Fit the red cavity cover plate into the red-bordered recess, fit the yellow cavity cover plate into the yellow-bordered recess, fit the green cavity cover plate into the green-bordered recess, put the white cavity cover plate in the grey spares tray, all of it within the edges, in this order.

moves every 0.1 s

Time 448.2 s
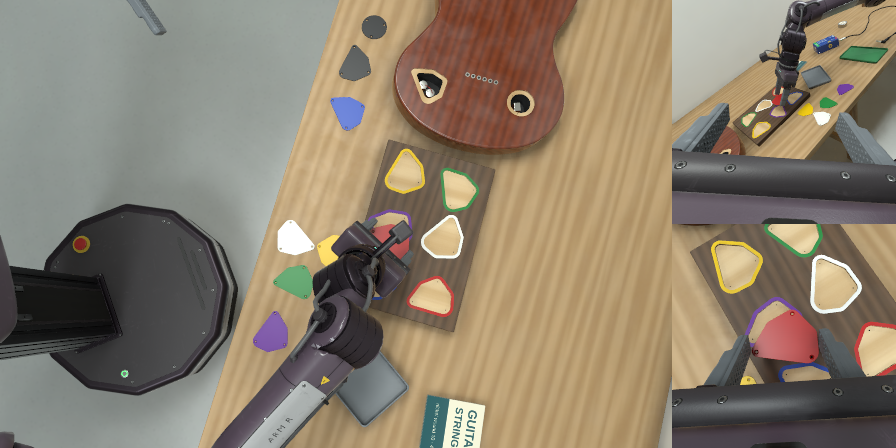C581 R525733279537584539573499431070e456680190 L457667347555529422419540457110e338640390

R516500477500483501500
R516500477500483500500
R515500476500483500500
R515500476500482500500
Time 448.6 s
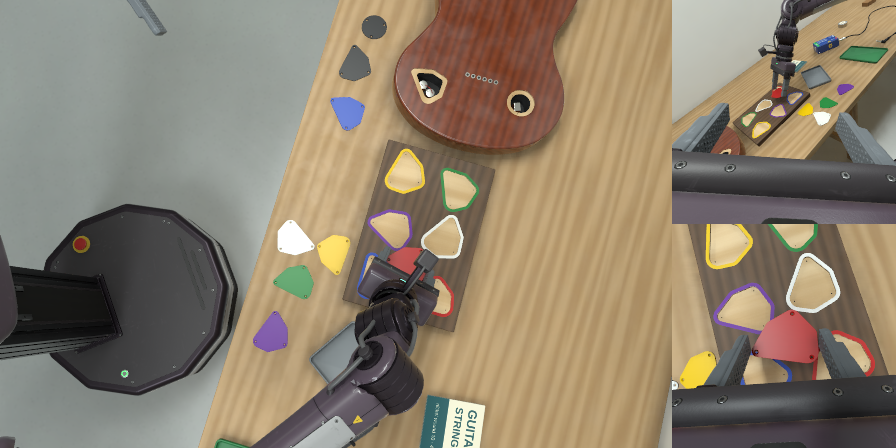C581 R532734270525585547588500453070e459674187 L457667347555529422419540457110e338640390

R516501476499482500500
R516504477499483501500
R515506478499483501500
R512509481499485500500
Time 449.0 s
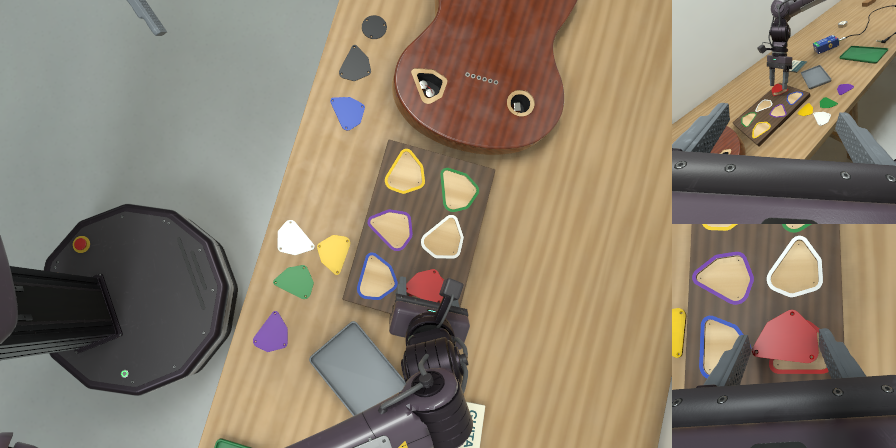C581 R540736259509585551598501481070e465666193 L457667347555529422419540457110e338640390

R509512484500488499500
R504511490500492500500
R501507494
R499503497499499499500
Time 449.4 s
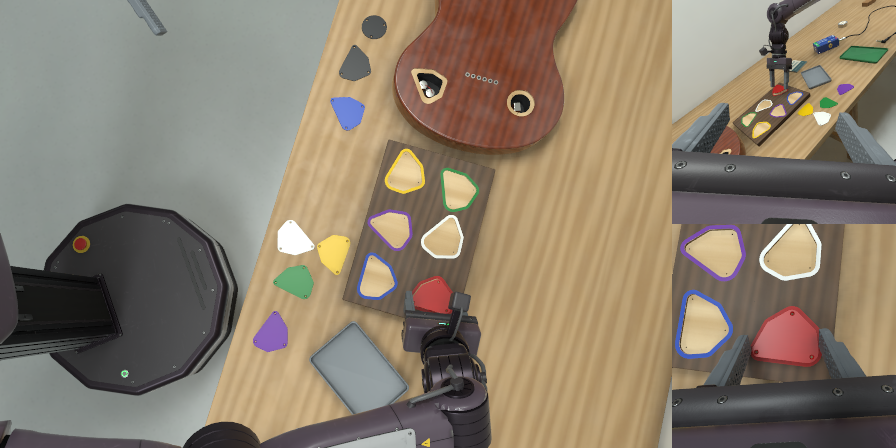C581 R543740255504585552600501491070e470661204 L457667347555529422419539457110e338640390

hold
hold
hold
hold
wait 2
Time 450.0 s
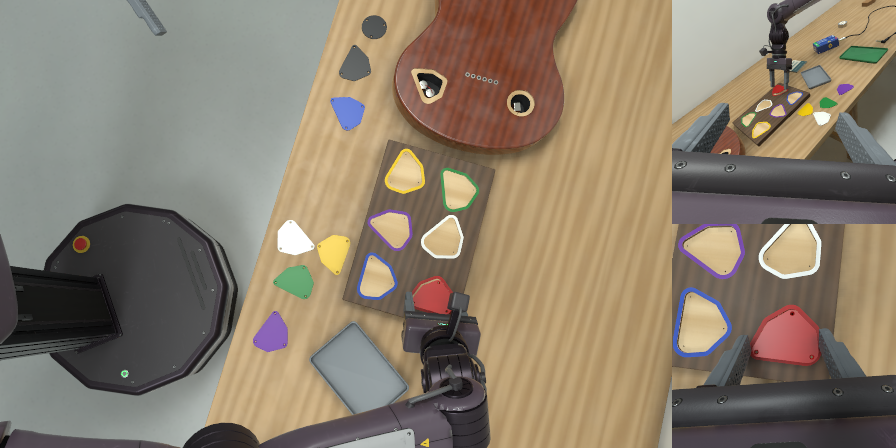C581 R543741255505586552600500491070e470661204 L457667347555529422419539457110e338640390

R496498500
hold
R496499499
hold
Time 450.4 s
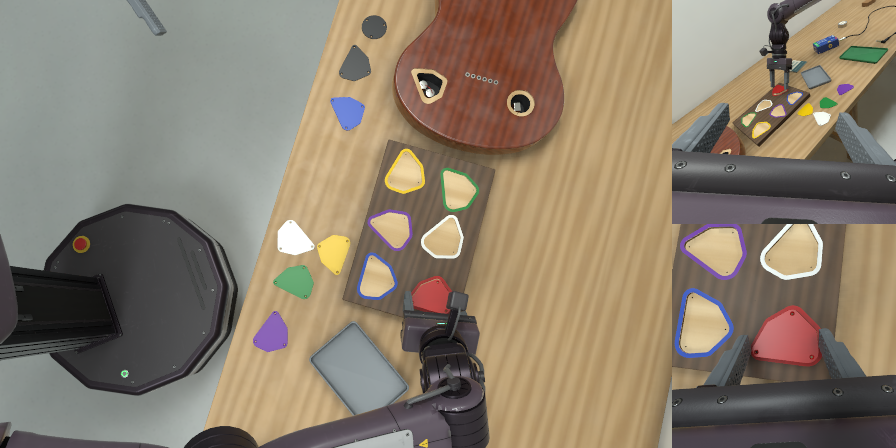C581 R543740255505586552600500491070e469662203 L457667347555529422419540457110e338640390

hold
R499501499
R499503498501500500500
R498504499e503496509
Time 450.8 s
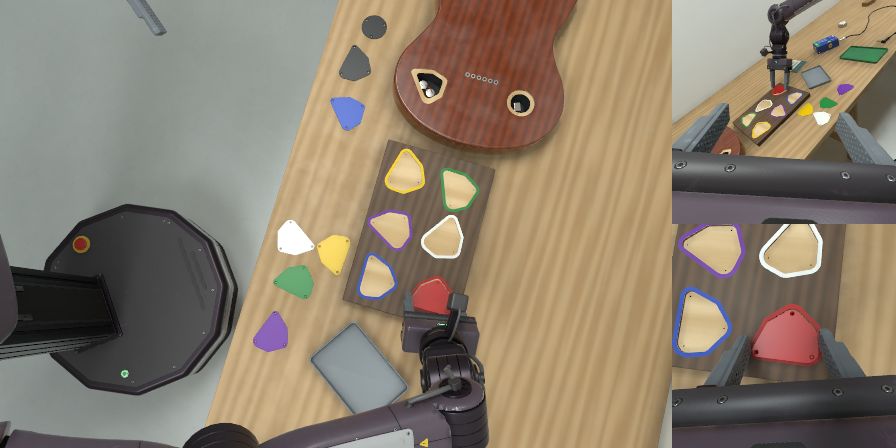C581 R543741255505585552600500491070e470662204 L457667347555529422419540457110e338640390

R498503500e502495507
R498500500e502496506
R498500501e501498506
Re501498506
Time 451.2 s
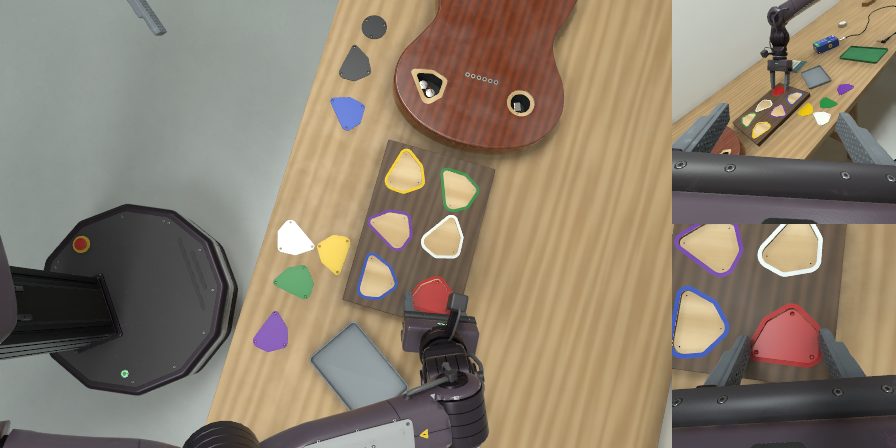C581 R543743255505585552600500491070e470660205 L457667347555529422419540457110e338640390

R497499501500500500510
R497499501500500500506
hold
hold
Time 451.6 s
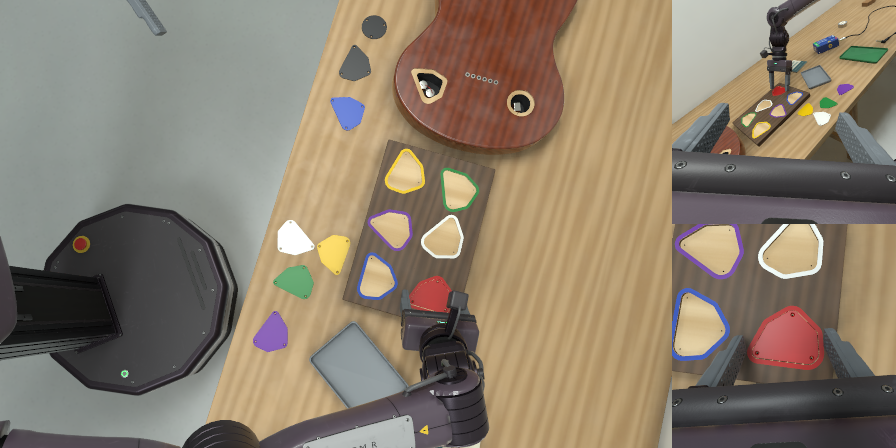C581 R543743256505585552600500491080e470660205 L457667347555529422419540457110e338640390

hold
hold
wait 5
R497499498
hold
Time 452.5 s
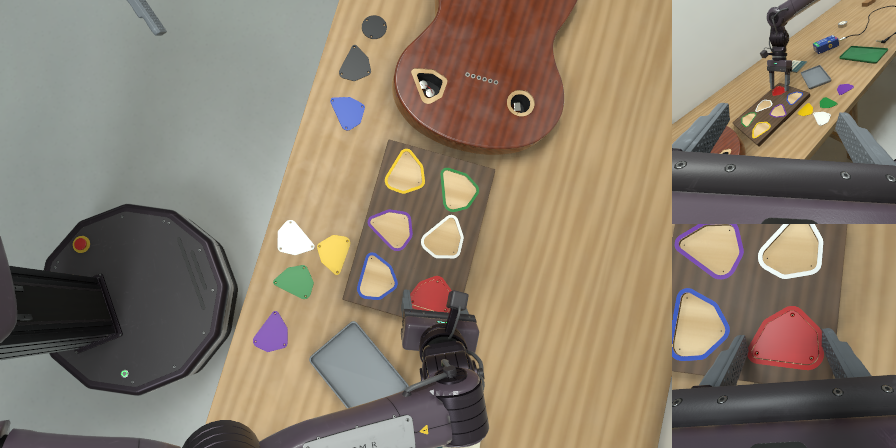C581 R543743256505585552600500491076e470660205 L457667347555529422419540457110e338639390

hold
hold
R497496500500502500500
R496492501500504500500
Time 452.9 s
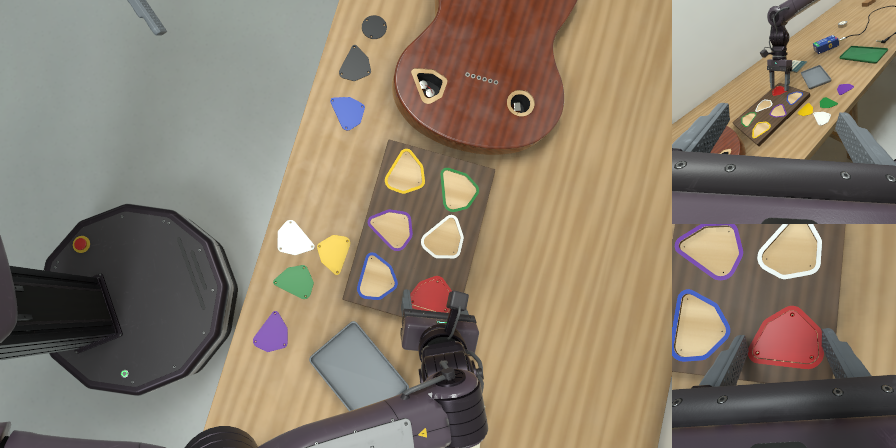C581 R543742256506585552599500489076e470661204 L457667347555529422419539457110e338639390

R493488502501508500500
R492485503502512500500
R489485505502516499500
R486488508502517499503e483510468
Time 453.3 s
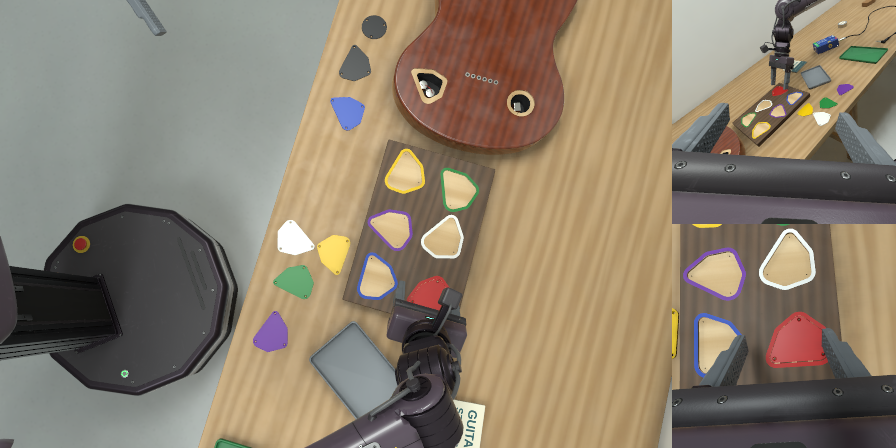C581 R539736258517584551595500469076e464666188 L457667347555529422419540458110e338639390

R485491508502518499500
R484493509503518499500
R483495509503518499500
R483497508502518499504
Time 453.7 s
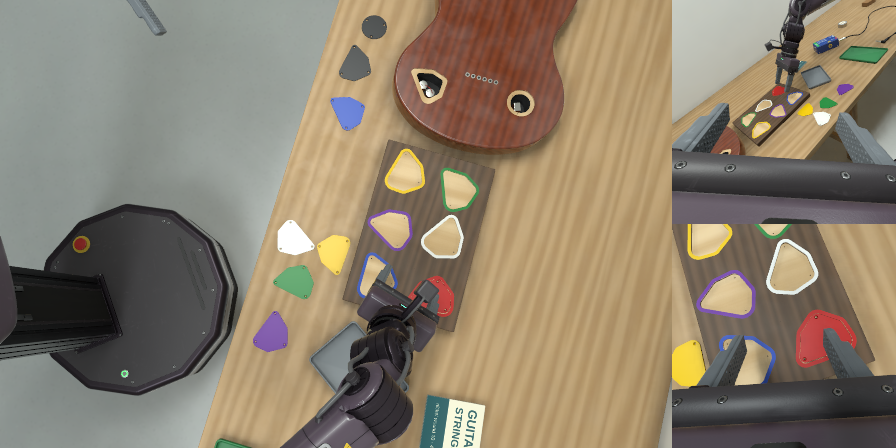C581 R533734261530582548585500447079e457669178 L457667347555529422419539457110e338640390

R484497508502518499500
R484498508502518499500
R483498509502518498500
R483499508501518498500
